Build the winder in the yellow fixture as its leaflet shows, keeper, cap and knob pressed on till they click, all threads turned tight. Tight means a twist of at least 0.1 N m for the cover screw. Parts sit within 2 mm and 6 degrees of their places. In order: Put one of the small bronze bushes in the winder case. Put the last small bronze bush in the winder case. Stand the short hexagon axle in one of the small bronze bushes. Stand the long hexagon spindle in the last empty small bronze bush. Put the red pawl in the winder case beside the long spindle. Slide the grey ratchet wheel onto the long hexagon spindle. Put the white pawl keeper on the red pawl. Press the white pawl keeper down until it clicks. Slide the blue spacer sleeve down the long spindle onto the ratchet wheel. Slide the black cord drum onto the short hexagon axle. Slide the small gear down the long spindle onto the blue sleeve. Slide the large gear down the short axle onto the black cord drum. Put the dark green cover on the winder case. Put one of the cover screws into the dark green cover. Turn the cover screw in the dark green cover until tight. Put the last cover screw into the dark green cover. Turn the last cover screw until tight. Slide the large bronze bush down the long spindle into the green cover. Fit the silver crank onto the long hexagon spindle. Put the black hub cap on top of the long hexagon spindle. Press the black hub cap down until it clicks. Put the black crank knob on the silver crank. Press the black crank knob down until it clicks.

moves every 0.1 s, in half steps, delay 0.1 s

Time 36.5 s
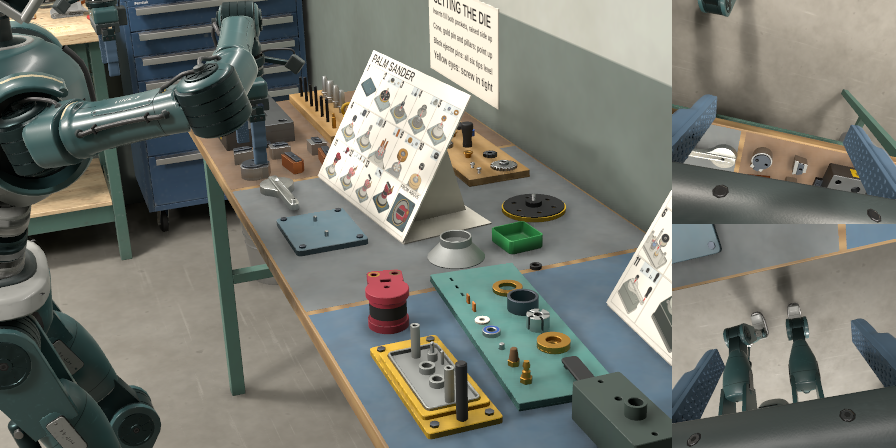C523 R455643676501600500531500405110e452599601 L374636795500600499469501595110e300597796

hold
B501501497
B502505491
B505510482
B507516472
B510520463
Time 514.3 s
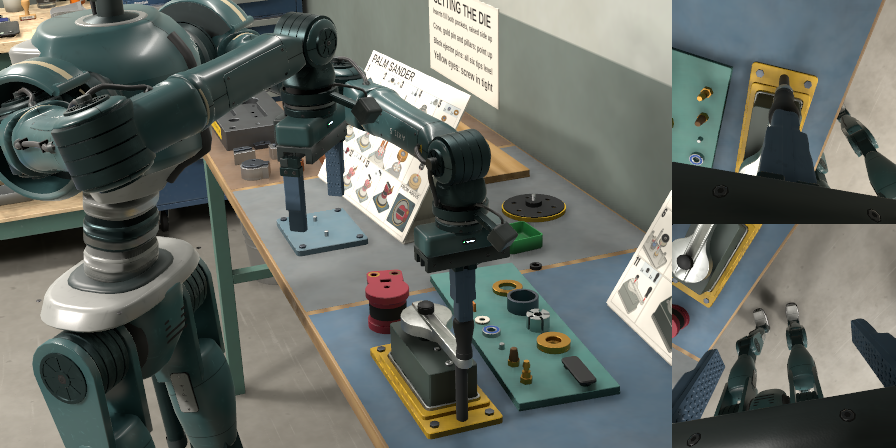C523 R486627566501600499462500407110e437583510 L530666560501600499404501471000e493606625

hold
hold
L501542502
L499546503
L499548503
L501550502
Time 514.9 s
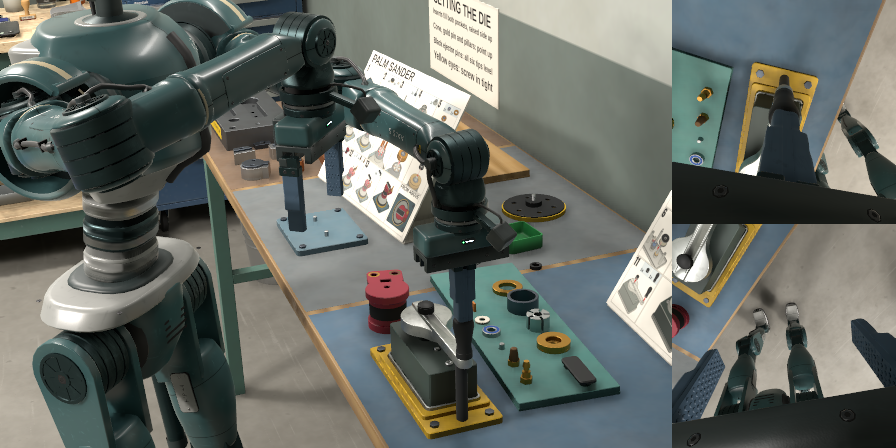C523 R486626566501600499462500407110e437584510 L530666560502600499404501471000e493606625

hold
hold
hold
L501536502
L501520502
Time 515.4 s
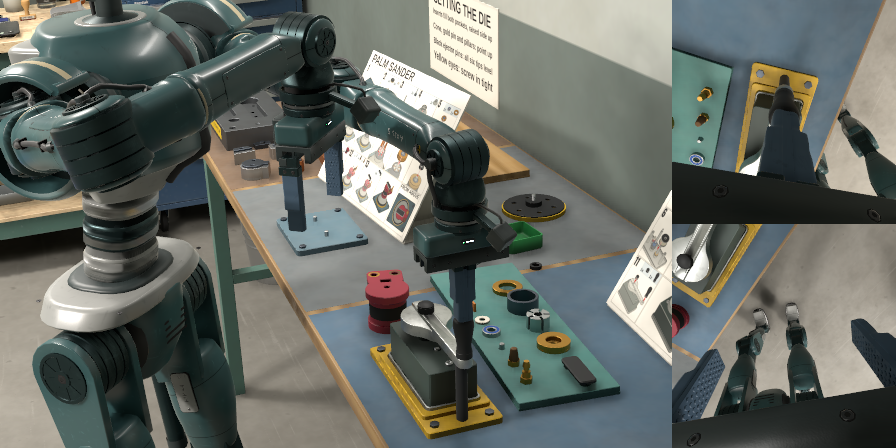C523 R486626566501600499462500407110e437584510 L530666559502600499404501471000e492606624

L501490502
L498458501
L490428506
L476422514500500500540
L463436524500500500540e551464556
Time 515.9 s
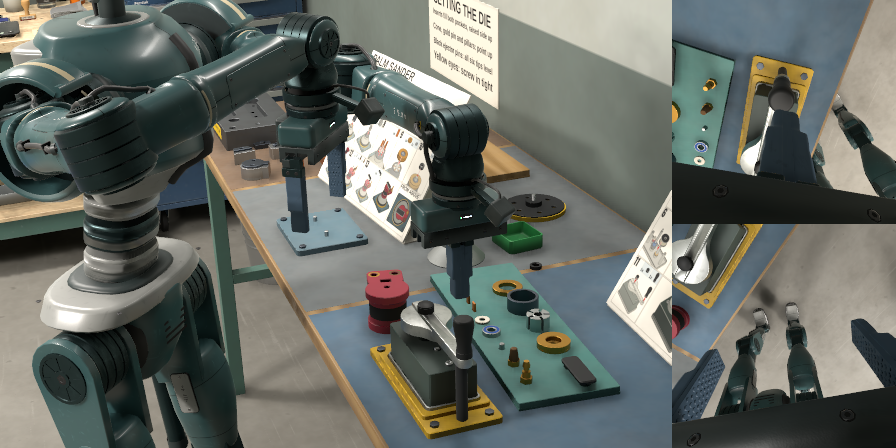C523 R487626565501600500462500407110e437583510 L528653561501600500404501471002e499601631

L452450530500500500540e547472558
L452460532501500502540
L459468526501500502540
L470478517501500502540
L481486511500500500540
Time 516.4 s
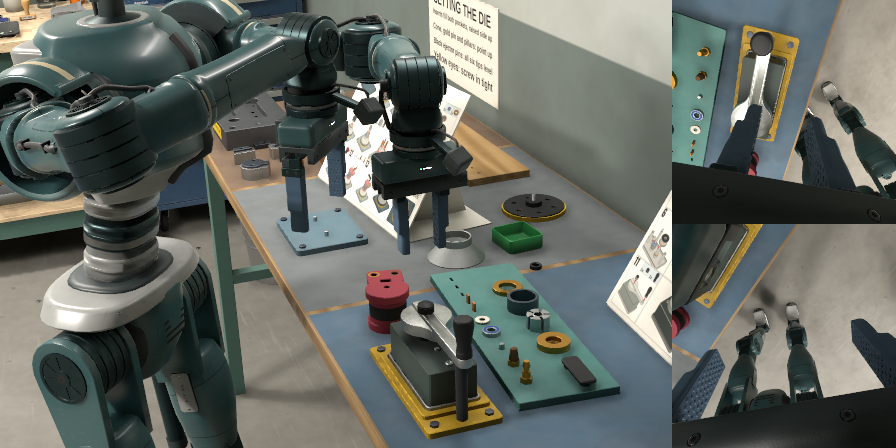C523 R487627565501600500462500407110e437583510 L517643568500600500404500471047e508595642

L490492506500500500533
L497498502
hold
hold
hold
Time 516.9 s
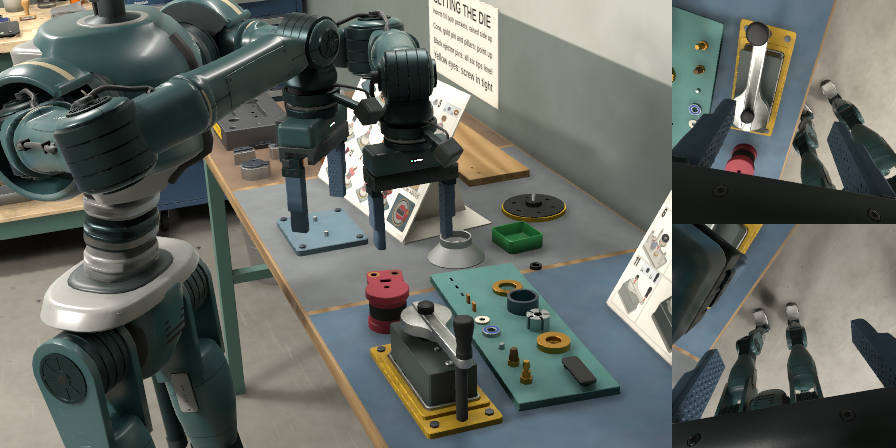C523 R487627565500600500462500407110e437583510 L515642569500600500404500471080e508595643

hold
hold
hold
hold
hold
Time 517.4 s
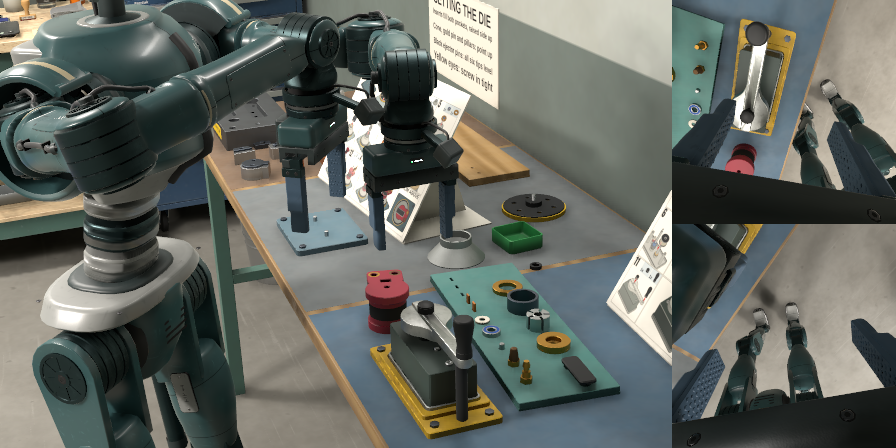C523 R487627565500600500462500407110e437583510 L515642569500600500404500471080e508595643

hold
hold
hold
hold
hold
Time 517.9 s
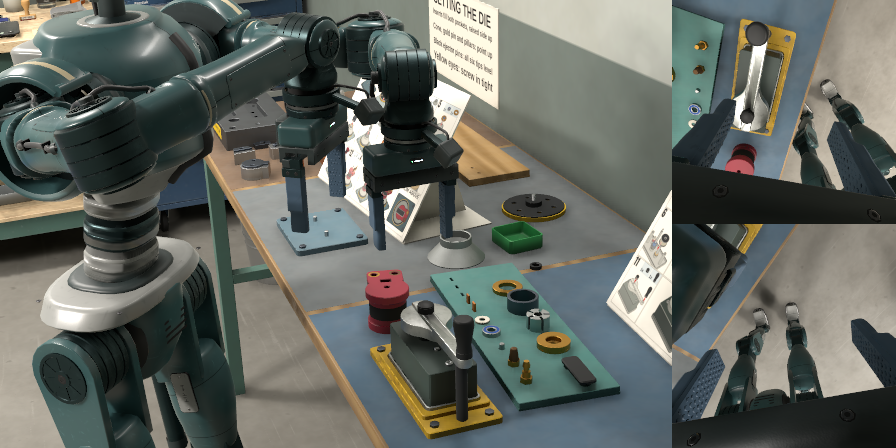C523 R487627565501600500462500407110e437583510 L515642569500600500404500471080e508595643

done
